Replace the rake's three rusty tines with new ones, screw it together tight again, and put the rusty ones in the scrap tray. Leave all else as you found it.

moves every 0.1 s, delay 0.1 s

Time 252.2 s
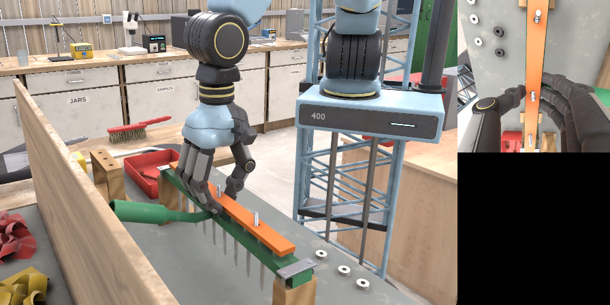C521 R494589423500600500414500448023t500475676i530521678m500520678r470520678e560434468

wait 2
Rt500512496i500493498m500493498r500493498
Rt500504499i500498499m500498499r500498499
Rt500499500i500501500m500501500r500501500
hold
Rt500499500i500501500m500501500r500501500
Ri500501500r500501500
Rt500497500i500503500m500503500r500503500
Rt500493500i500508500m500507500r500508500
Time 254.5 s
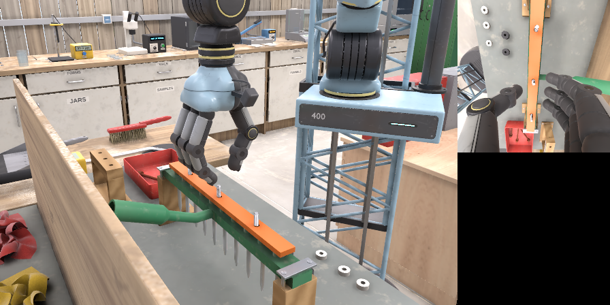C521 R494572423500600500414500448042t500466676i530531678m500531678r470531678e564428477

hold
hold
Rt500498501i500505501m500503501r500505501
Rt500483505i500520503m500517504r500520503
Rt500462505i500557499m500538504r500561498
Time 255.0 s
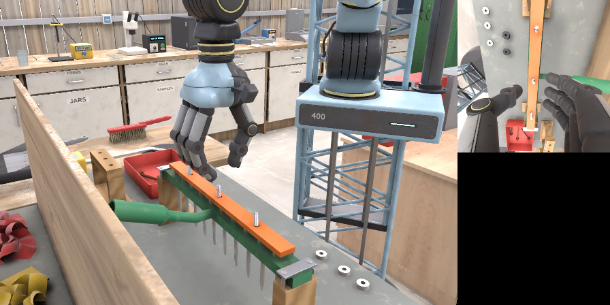C521 R494572423500600500414500448043t500465676i530532679m500532678r470532678e565428478

Rt500449499i500572488m500547500r500576485
Rt500461496i500563480m500541495r500561480
Ri500539479m500524495
Rt500486496r500514490
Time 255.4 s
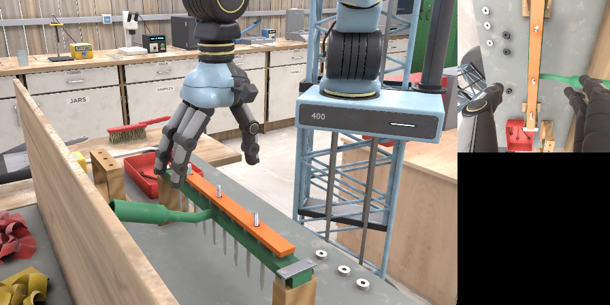C521 R494572423500600500414500448136t500420680i530604672m500580681r470606670e565428478

Ri500510492r500509493
Rt500495498r500507495
R504500500500490500500t500502499m500496500r500505496
R511500500500472500500t500507500m500493500
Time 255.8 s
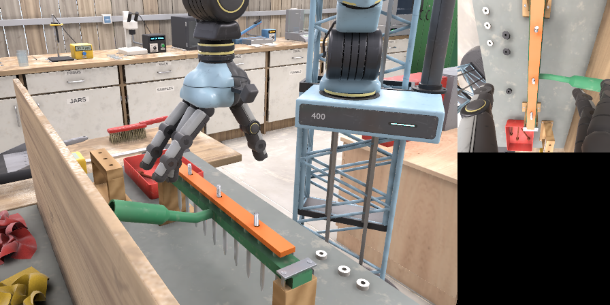C521 R494572423500600500414500448152t500408676i530624657m500590678r470623658e565428478

R517500501500457500500t500509500m500490500
R521500502500451500500t500510500m500490500
R521501502500450500500t500510500m500490500
R521502502500450500500t500508499m500490499
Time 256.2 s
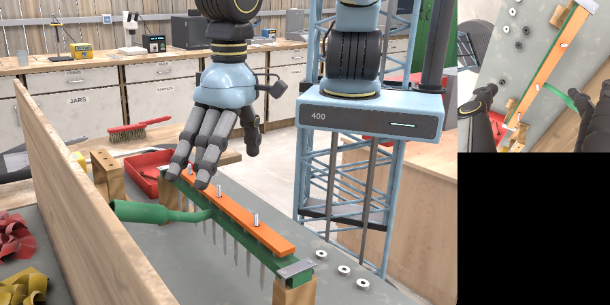C521 R501572423500600500453500412138t500417677i530625657m500579678r470621661e564426483

R520502501500450500500t500507499m500490499e501496511
R520503501500451500500t500506500m500490500e501496509
R520503501500451500500t500507500m500490500e500497509
R519504502500451500500t500508500m500489501
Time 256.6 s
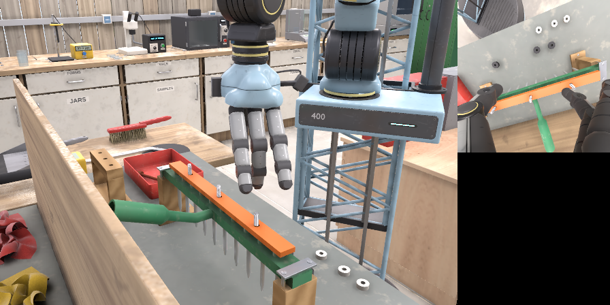C521 R509573424500600500524500403116t500427676i530625657m500566678r470620661e564424488

R519504502500451500500t500509499m500488500
R520505501500451500500t500509500m500488500
R520506501501451500500t500508500m500489497
R519507501501451500500t500509500m500489492
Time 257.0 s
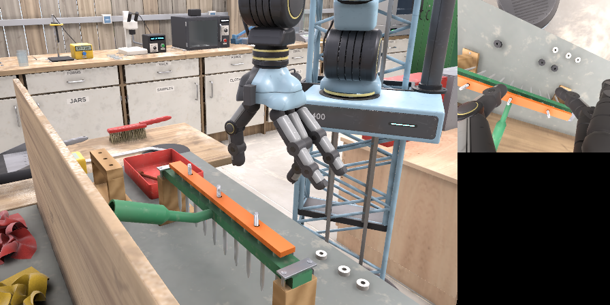C521 R518575425500600500582500443093t500436676i530625657m500552678r470620661e563423492

R519508502500451499500t500509500m500489487
R518508502500451499500t500510500m500490485
R518509501500452500500t500509499m500490490
R520512501500462500500t500510494m500491495
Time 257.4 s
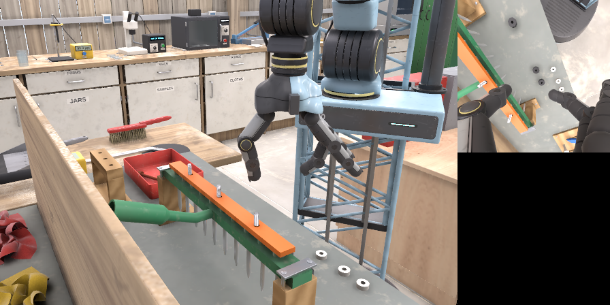C521 R526578425500600500599500512068t500445676i530625657m500536665r470620661e562422494

R522515501500474500500t500511489m500497499
R526524502500487500500t500511485m500497499
R530534502t500510487m500497500
R528543501t500509492
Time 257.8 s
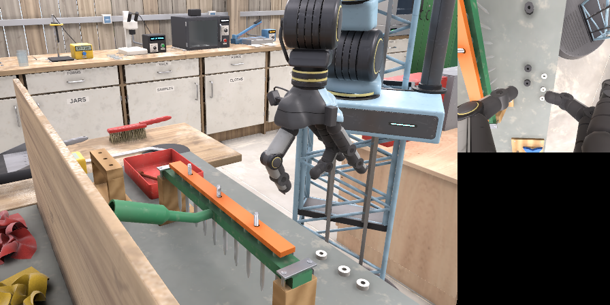C521 R535585426500600500586500551047t500460666i530625657m500530660r470620661e561423491

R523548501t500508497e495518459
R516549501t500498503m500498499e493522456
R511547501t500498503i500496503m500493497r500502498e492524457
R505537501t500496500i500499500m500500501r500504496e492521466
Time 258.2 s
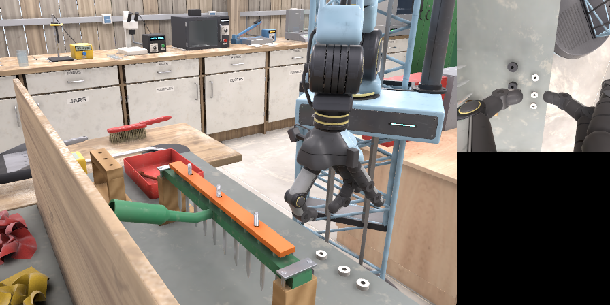C521 R545604426500600501586500551035t500468658i530625657m500527660r470620661e559431475

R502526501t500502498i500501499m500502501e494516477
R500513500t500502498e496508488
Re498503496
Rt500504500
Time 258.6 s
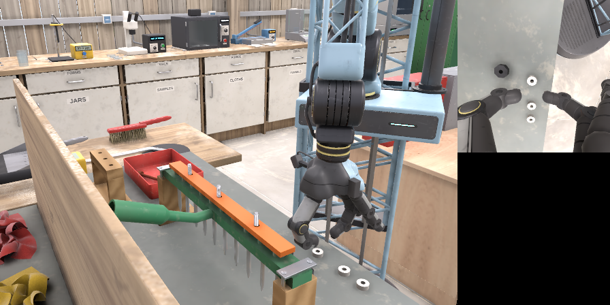C521 R546616427500600501586500551036t500467658i530625657m500526660r470619662e556438464

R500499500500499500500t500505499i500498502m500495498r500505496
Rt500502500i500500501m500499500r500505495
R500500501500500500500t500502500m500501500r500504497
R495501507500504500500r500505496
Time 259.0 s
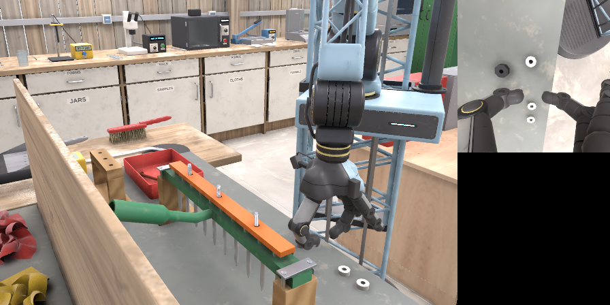C521 R546616426500600500585500552030t500470658i530624657m500524659r470621661e556437464

R489501514500509500500
R483502521500512500500i500501499r500502498
R481504524500512500500
R485509519500508500500r500502498
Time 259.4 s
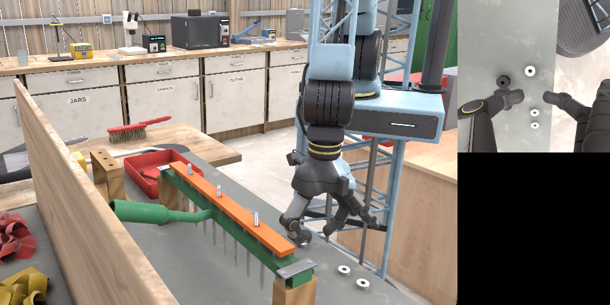C521 R542616431500600500591500542032t500471658i530624658m500526660r470623658e554437466

R491513511
R497516504
R499515501
R500509500
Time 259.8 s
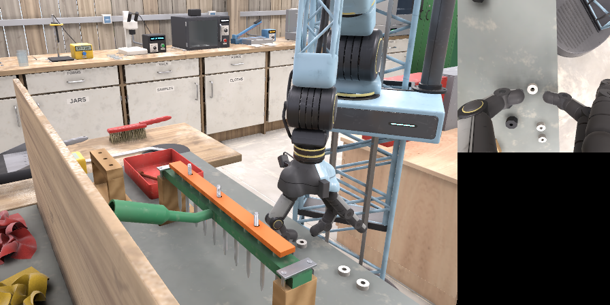C521 R538621437500600500593500536032t500471658i530623658m500527660r470623659e549440464

R500503500
hold
hold
Rt500501500m500499500r500502498
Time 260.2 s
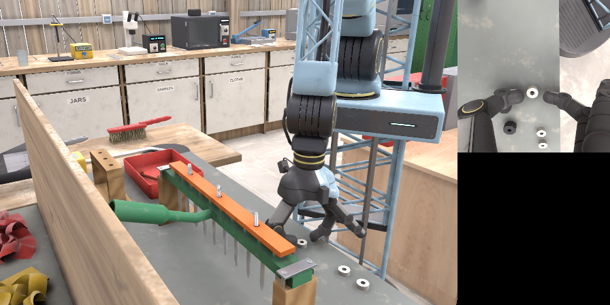C521 R538624437500600500593500536032t500471658i530623658m500527660r470623659e548442461

Rt500505500m500496500
Rm500495500
Rt500504500
Rt500503500m500495500
Rt500503500m500495500
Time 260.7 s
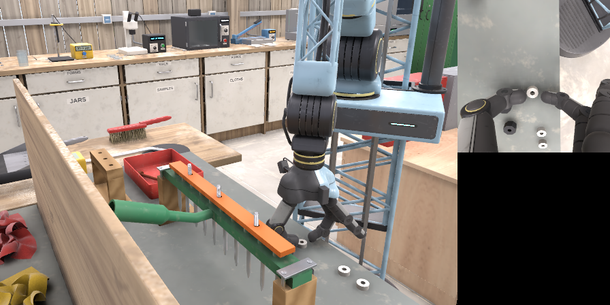C521 R538624437500600500593500536023t500475658i530623658m500522660r470622660e548442461

Rt500503500
Rt500504500m500495501
Rt500504500m500495501
Rt500504500m500495500
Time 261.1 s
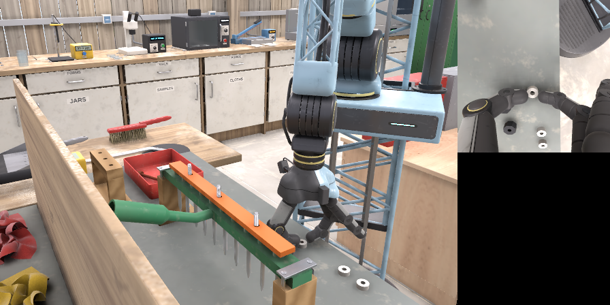C521 R538624437500600500593500536015t500479658i530623658m500517660r470622660e548442461

Rt500500499m500499499
Rt500501498i500500499m500496497r500502498
Rt500503497i500496503m500493496r500498502
Ri500492506r500493505
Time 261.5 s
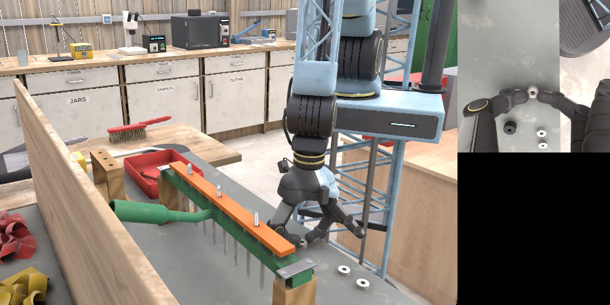C521 R538624437500600500593500536013t500479658i530621660m500515660r470621660e548442461

Rt500505498i500493506m500493497r500491507
Ri500495503r500492506
Ri500498502r500497502
Ri500497502r500499501
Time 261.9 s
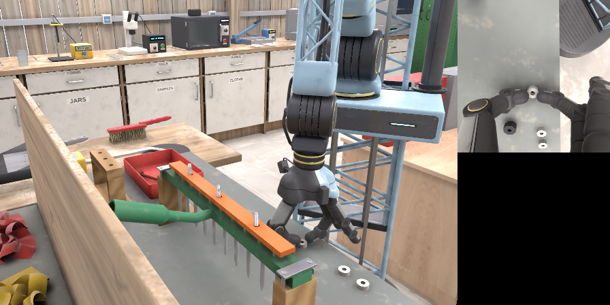C521 R538624437500600500593500536012t500479658i530610669m500515660r470609670e548442461

Ri500493504m500492496
R500499500i500494503r500501499
R500491500
R500480500i500495502r500499500
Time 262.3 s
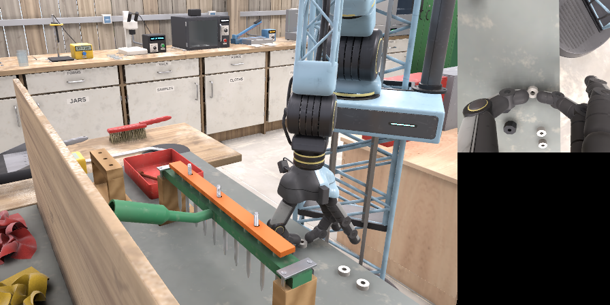C521 R538623437500600500593500536012t500479658i530603672m500515660r470608670e548442461

R500465501t500505497i500494503r500496502e513476532
R500454501i500493503r500495503e519470543
R500447500i500495502r500494503e522469550
R499445500e523471552
